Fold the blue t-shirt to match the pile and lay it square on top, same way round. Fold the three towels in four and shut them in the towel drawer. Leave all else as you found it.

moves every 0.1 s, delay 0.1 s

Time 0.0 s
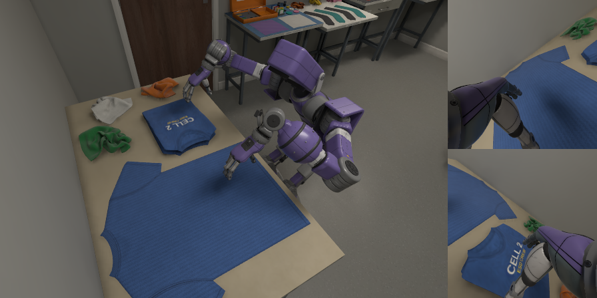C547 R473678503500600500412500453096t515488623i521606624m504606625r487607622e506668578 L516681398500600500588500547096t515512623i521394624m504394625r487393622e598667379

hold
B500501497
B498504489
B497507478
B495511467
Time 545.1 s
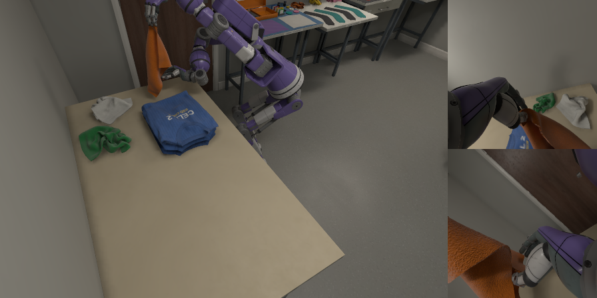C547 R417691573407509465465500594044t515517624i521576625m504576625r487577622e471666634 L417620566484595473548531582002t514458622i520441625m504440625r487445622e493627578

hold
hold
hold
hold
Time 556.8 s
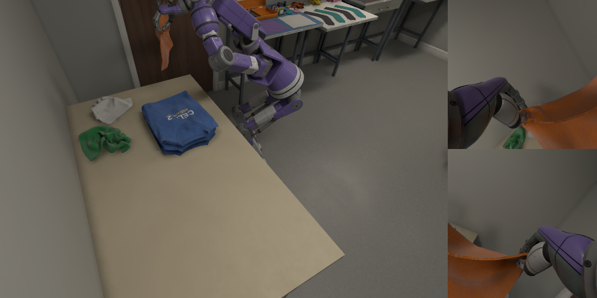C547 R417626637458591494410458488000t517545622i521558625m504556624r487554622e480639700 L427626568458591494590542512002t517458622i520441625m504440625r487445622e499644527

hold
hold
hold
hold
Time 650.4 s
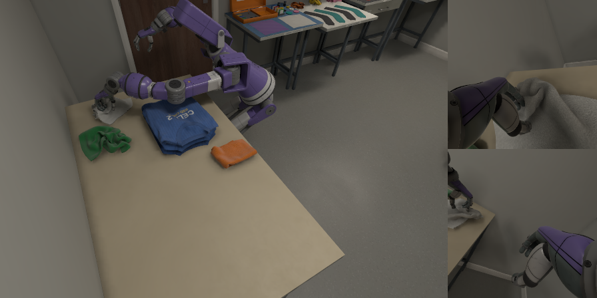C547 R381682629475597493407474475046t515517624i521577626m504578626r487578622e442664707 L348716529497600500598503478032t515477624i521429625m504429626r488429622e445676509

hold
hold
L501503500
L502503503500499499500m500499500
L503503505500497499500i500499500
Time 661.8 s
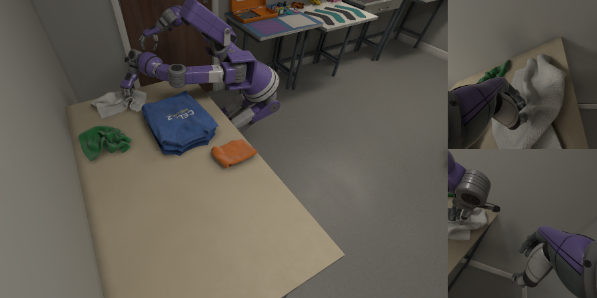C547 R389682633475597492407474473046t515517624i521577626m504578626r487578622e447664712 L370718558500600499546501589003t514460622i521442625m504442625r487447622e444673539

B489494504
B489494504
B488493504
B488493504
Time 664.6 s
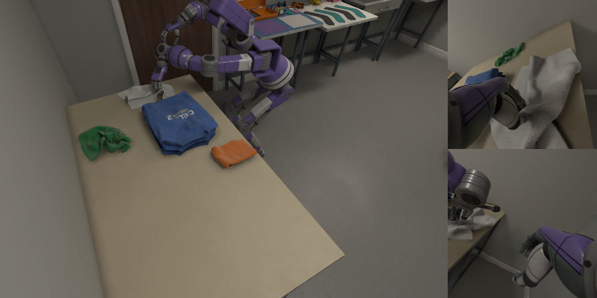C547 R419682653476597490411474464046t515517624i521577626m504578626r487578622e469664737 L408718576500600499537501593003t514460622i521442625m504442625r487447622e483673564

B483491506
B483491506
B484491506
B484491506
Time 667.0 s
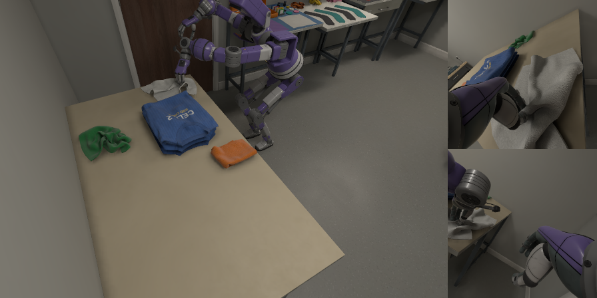C547 R443682673477597488414474456046t515517624i521577626m504578626r487578622e486664761 L439718595500600499528501596003t513460622i521442625m504442625r487447622e515673590

B490495503
B491495503
B492495503
B492495503
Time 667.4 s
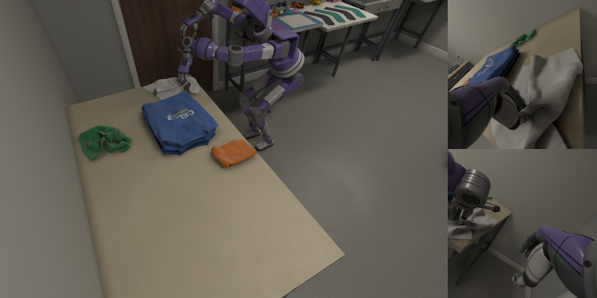C547 R446682675477597487415474455046t515517624i521577626m504578626r487578622e488664764 L442718597500600499527501596003t513460622i521442625m504442625r487447622e519673593

B492496503
B493496503
B493496503
B494497502
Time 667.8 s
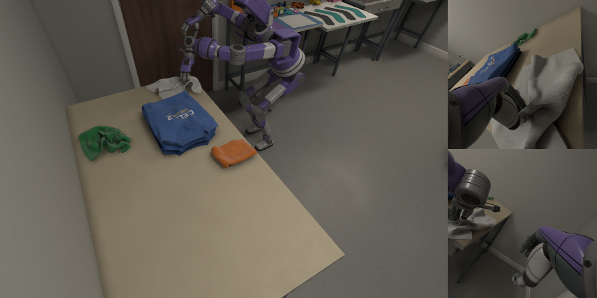C547 R447682677477597487415474454046t515517624i521577626m504578626r487578622e489664766 L445718599500600499527501596003t513460622i521442625m504442625r487447622e522673596

B494497502
B495497502
B495497502
B496498501
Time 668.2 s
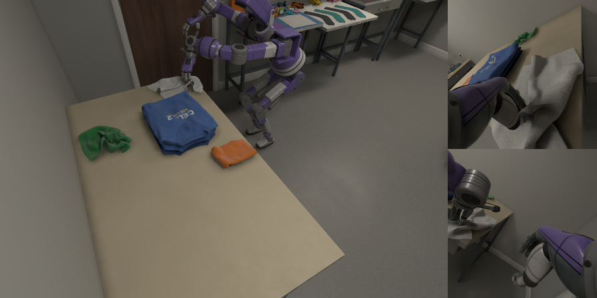C547 R449682678477597487415474454046t515517624i521577626m504578626r487578622e490664768 L447718600500600499526501597003t513460622i521442625m504442625r487447622e524673598

B496498501
hold
B498499501
B498499501
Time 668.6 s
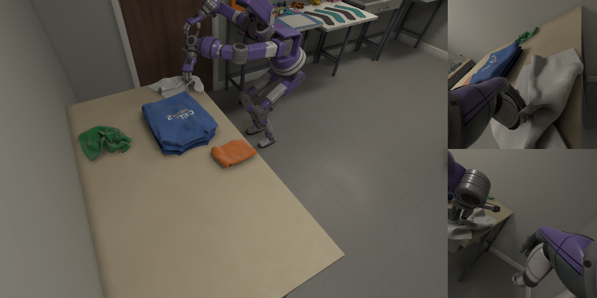C547 R450682679477597487415474454046t515517624i521577626m504578626r487578622e491664769 L448718601500600498526501597003t513460622i521442625m504442625r487447622e525673599

hold
hold
hold
hold
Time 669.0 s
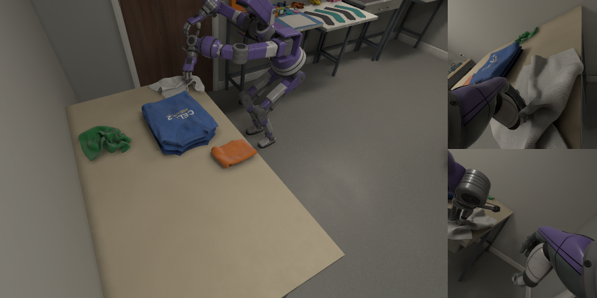C547 R450682679477597487415474453046t515517624i521577626m504578626r487578622e491664769 L448718602500600499526501597003t513460622i521442625m504442625r487447622e525673599

hold
hold
L501500501
L502500502
L504500504
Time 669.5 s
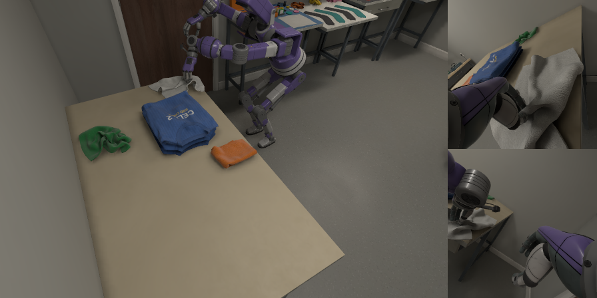C547 R450682679477597487415474453046t515517624i521577626m504578626r487578622e491664769 L449718602500600499526501597003t513460622i521442625m504442625r487447622e525673599

L505500505
L506500507
L508500508
L508500508
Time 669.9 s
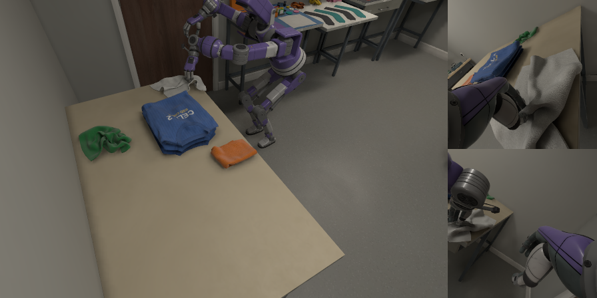C547 R450682679477597487415474453046t515517624i521577626m504578626r487578622e491664769 L451718604500600498526501597003t513460622i521442625m504442625r487447622e526673598

L508500508
L508500508
L508500508
L507500507e501497498
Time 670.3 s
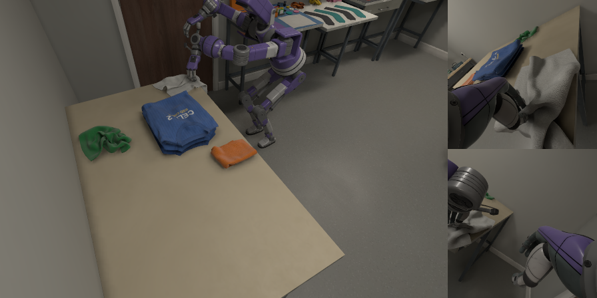C547 R450682679477597487415474453046t515517624i521577626m504578626r487578622e491664769 L454718607500600498526502597003t513460622i521442625m504442625r487447622e527673597

L506500506e500495499
L504500504e501493499
L503500503e500494500
Le499495501
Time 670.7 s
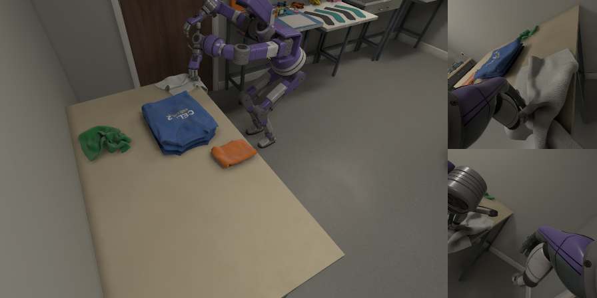C547 R450682679477597487415474454046t515517624i521577626m504578626r487578622e491664769 L456718610500600498526501597003t513460622i521442625m504442625r487447622e527672596

hold
L500500500
hold
hold
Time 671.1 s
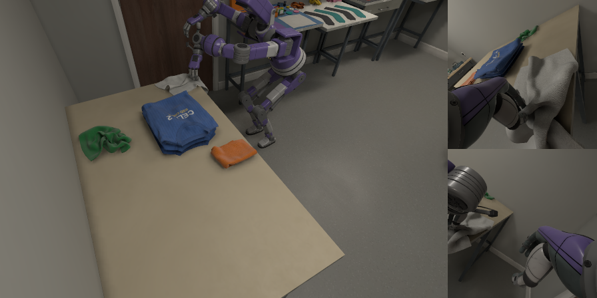C547 R450682679477597487415474453046t515517624i521577626m504578626r487578622e491664769 L456718610500600498526501597003t513460622i521442625m504442625r487447622e527671596

hold
hold
hold
hold
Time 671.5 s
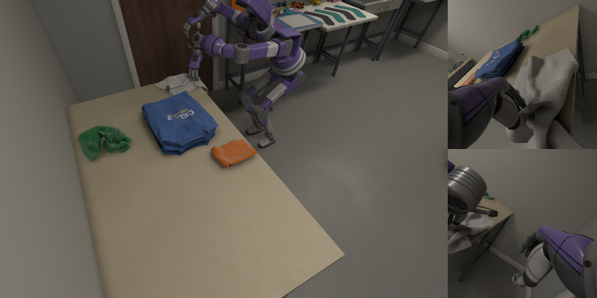C547 R450682679477597487415474453046t515517624i521577626m504578626r487578622e491664769 L457718610500600499526501597003t513460622i521442625m504442625r487447622e527671596

R501501499
R503502498499499498500
R506504497498497496500
R508505495497496494500
R512507493497495492500
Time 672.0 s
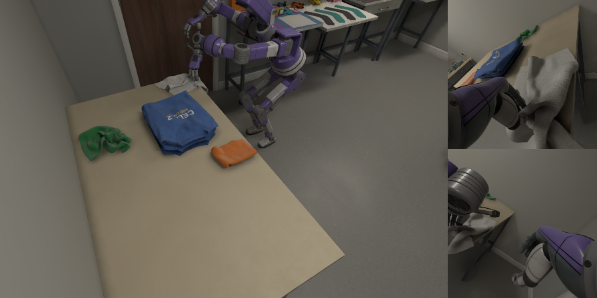C547 R452683678480597485416475452046t515517624i521577626m504578626r487578622e491664770 L457718610500600499526501597003t513460622i521442625m504442625r487447622e527671596

R515508490495494490500
R519508489494493488500
R522507488492492486500
R525505487490491484500
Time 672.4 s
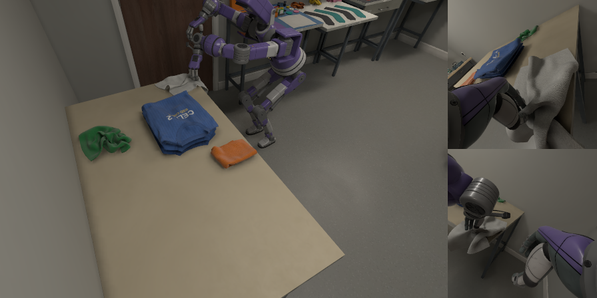C547 R458686674495597478417484447046t515517624i521577626m504578626r487578622e491665770 L457718610500600499526501597003t513460622i521442625m504442625r487447622e527671596

R527503486489491483500e504503505
R529499485487491481500e504503505
R531495485485492479500e505502505
R530489485483493477500
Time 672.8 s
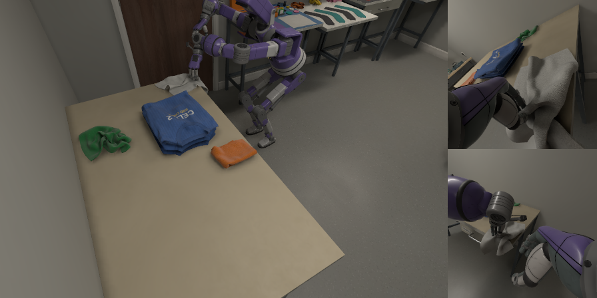C547 R470687668521591464422494438046t515517624i521577626m504578626r487578622e492667772 L457718610500600499526501597003t513460622i521442625m504442625r487447622e527671596

R529482486481494476500
R525477488479496475500
R521471489478498473500
R514466491477500472500
